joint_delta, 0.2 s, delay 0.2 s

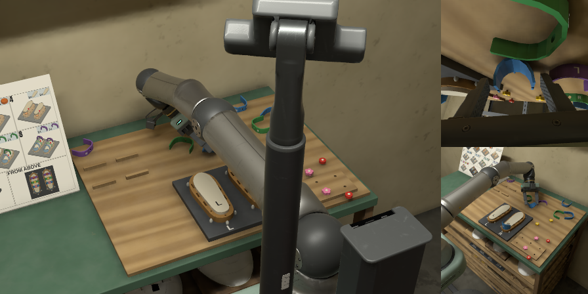R joints -5 77 -2 34 151 -104 -59, 656 -63 42, -49 -53 -69, 84 -50 -22, 67. Torso joints 542. Base. Camera -688 532 1141, 72 -34 -61, -43 -91 -1

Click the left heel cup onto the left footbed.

R506497519507484503507466 B500500500
